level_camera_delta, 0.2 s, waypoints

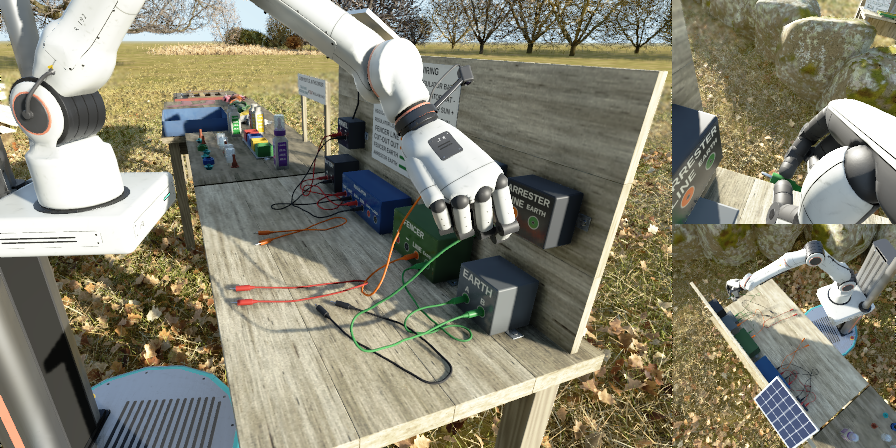R 232 276 563, 37 92 14, 29 3 -96, 0, tips 25 55 154, 27 80 156, 9 65 88, -14 62 79, -32 60 71. Base. Camera 495, 0 42 91, 100 0 0

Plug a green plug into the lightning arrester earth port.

R510500504499496502500t502510495i501490495m500500499r500501499l500500499 B500500500
